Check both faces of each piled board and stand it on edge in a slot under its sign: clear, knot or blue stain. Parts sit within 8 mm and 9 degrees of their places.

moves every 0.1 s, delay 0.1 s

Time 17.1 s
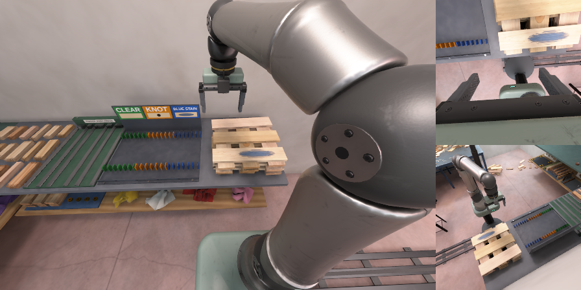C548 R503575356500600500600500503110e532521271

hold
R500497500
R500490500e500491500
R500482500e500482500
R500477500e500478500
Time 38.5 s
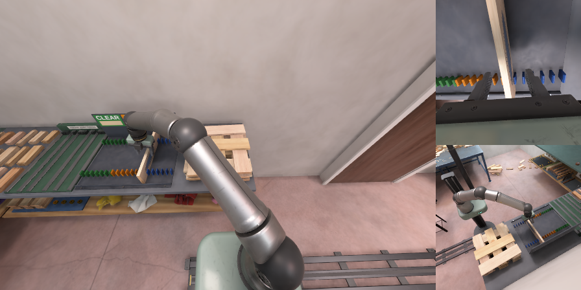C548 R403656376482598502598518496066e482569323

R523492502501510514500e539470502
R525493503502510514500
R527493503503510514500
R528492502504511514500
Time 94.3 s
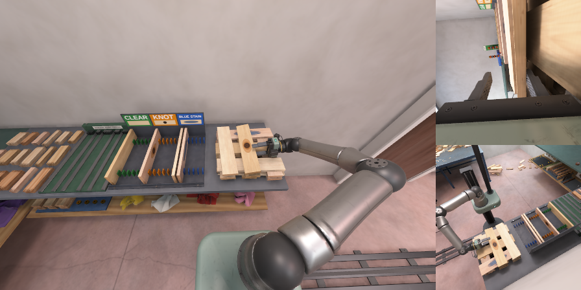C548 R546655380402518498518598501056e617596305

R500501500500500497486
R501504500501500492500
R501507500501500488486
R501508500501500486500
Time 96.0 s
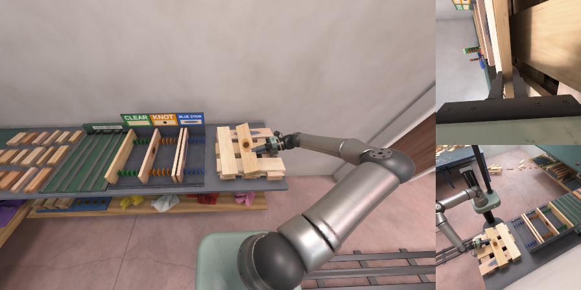C548 R547658379408540498540592501015e613585306

R496486500501500487500
R494483499501500485500
R492482499502500484500
R489483498502500483500
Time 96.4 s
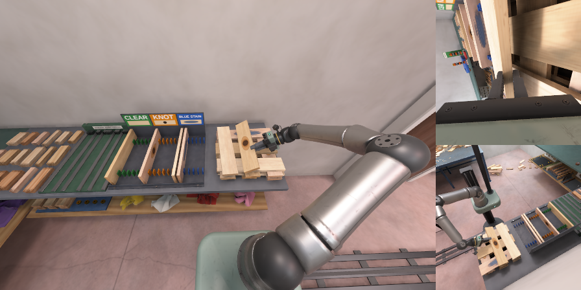C548 R545653379417555499555584502015e606571306

R485485497501500482500
R480487496501499482500
R476488495501499483500
R470489493501500483500
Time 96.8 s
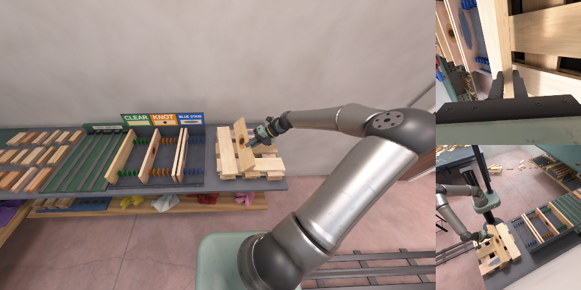C548 R537646378437578499578563503015e590552304

R465491491502500482500
R459493489502499483500e451473496
R456494489501499484500e452479497
R456496489501500486500e453484498
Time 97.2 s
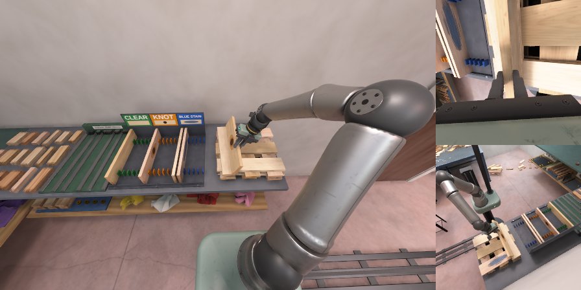C548 R521642374460592501592540504015e569538303

R456497488501500487500e457487499
R457497488501500488500e462491500
R459498490501499489500
R459499489501499490500
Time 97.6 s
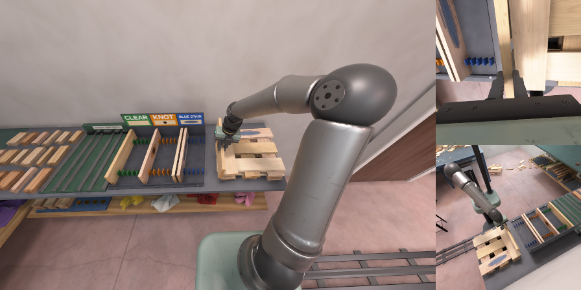C548 R502641369479598502598521504015e550532303

R459499489501500490500
R461499490501500491500
R464499491501500491500
R473499493501500493500
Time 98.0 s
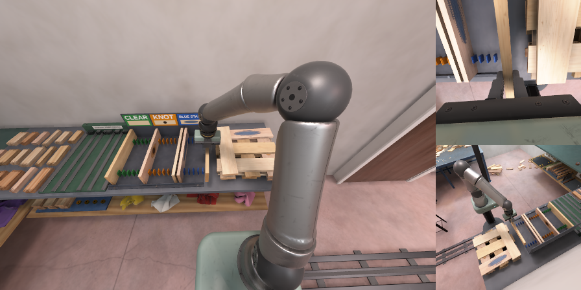C548 R484641364494600502600506504015e536532304

R482499495501500496500
R493499498
hold
R500500500500500500500
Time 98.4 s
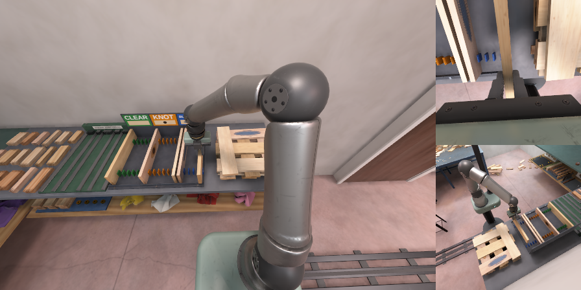C548 R478641363500600503600500504015e529533306

hold
R499499500
R493498502
R485497505
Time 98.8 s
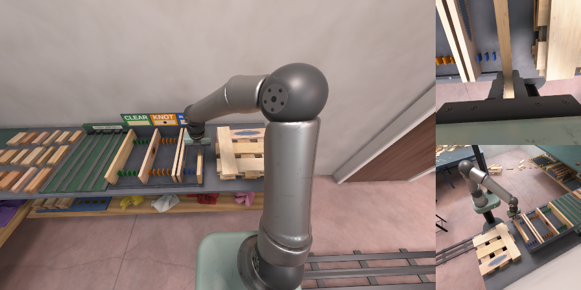C548 R477641363500600503600500504015e529533306

R471497507
R459498507500500500500
R451499505
R448501504500499501500e475520520
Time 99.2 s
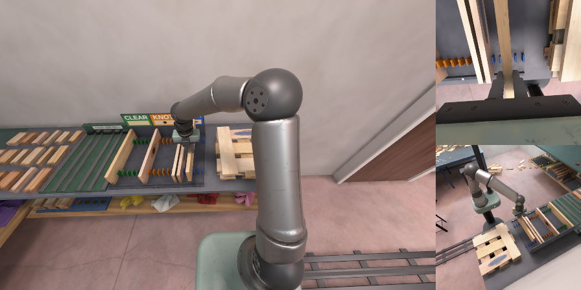C548 R463640366500600502600500504015e524537311

R447501503
R447502503500500502500
R446501502
R447502504500500503500
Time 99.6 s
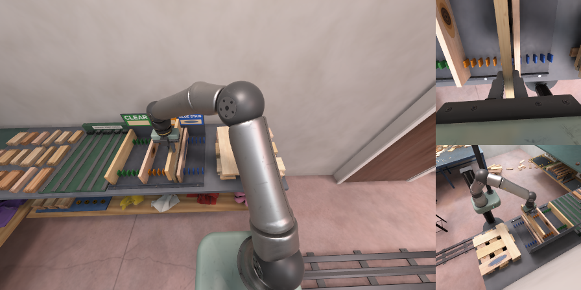C548 R440641367499600501600501504015e511546319

R448502508500501504500
R449503510501501504500
R452508513501500504500
R459515515501500505500
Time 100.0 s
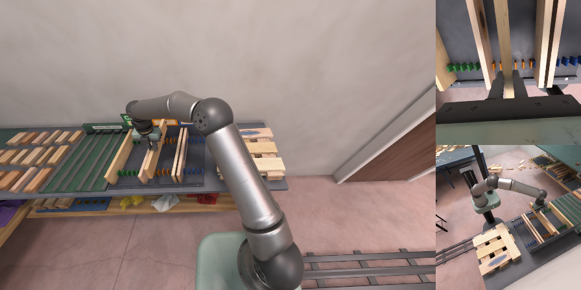C548 R417642371494600501600506504015e496558324

R477527514
R493535509
R500535506e497518510
R501530504
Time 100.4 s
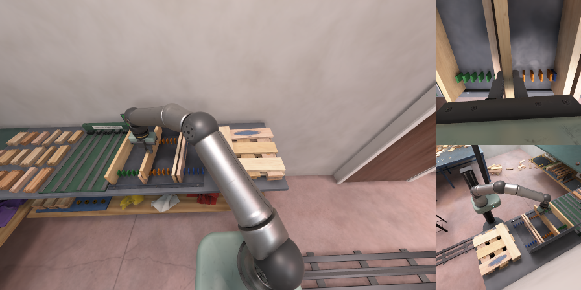C548 R408653375490600501599510503015e487570328

R501524504
R500519503501501500500
R499515501501500499500
R499511500501500497500
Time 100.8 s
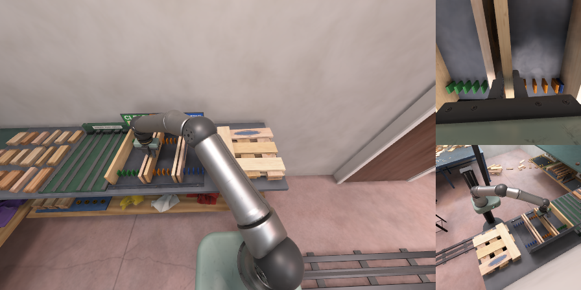C548 R408665377491600501600509503015e486576331

R499508500500500497500
R499506500500500498500
hold
hold
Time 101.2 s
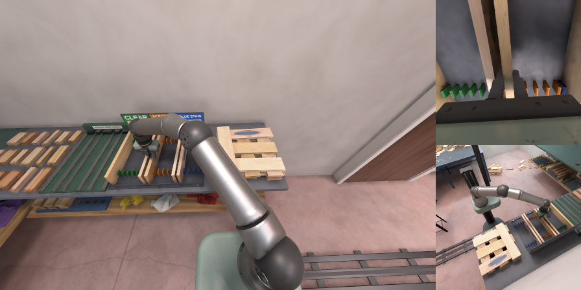C548 R408668377494600501600506503015e483580331

R500504501500500500510
R500504501500500500506
hold
hold
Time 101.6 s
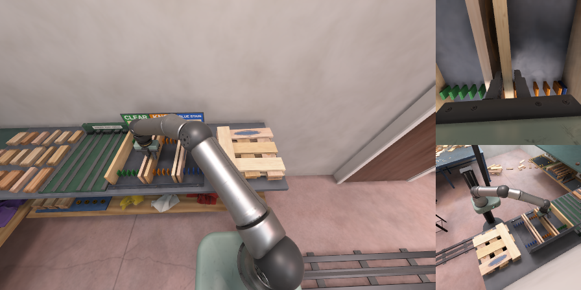C548 R408669377494600501600506503021e483580330

R500499499
R500497500
R500492500
R500482500
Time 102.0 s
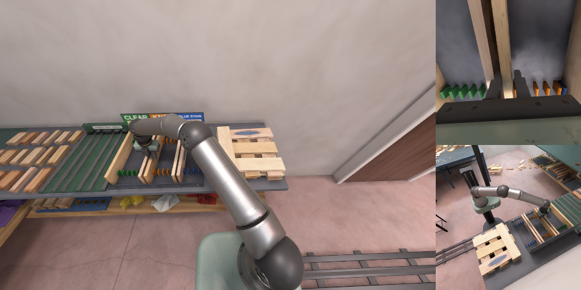C548 R408668377494600501600506503021e483580330

R504473500499500501540
R519470502497497503540
R536473505495495505540
R546478506493495508539
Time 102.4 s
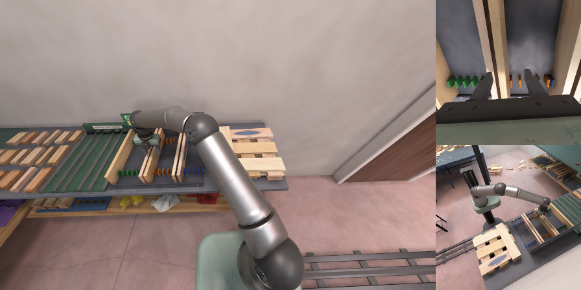C548 R413657378491600499599509506061e488573330

R548483505493495510500e557476513
R549486505494496511500e560481511
R549488504494496512500
R549490503495497512500
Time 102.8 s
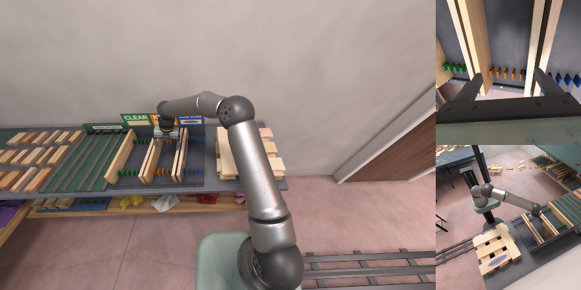C548 R434650380476597489596525511096e512562335

R549491504495498513500
R550492503496498514500
R550493503496498515500
R549493502496499515500e564508498
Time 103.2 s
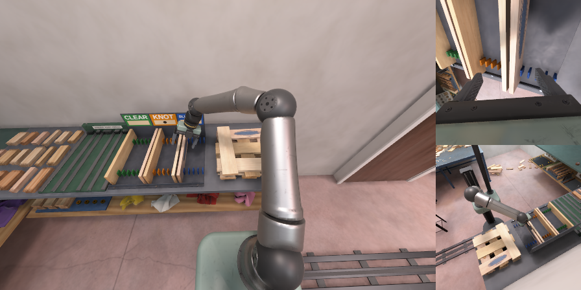C548 R456646381458589482589545512096e538558335

R549494503497500516500
R551496503498501517500
R551497501498501517500
R550497501498502517500
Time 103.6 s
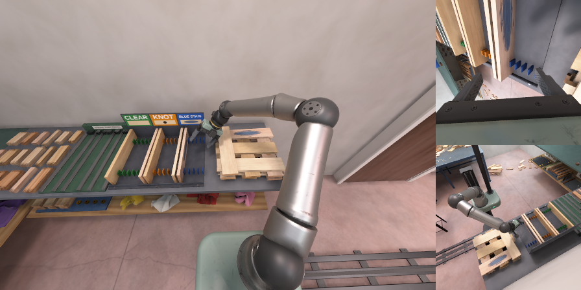C548 R478644382437575479575565510096e566563332

R550498501498503518500
R549499500499504518500e557535480
R548500500500505518500
R547502499500505518500
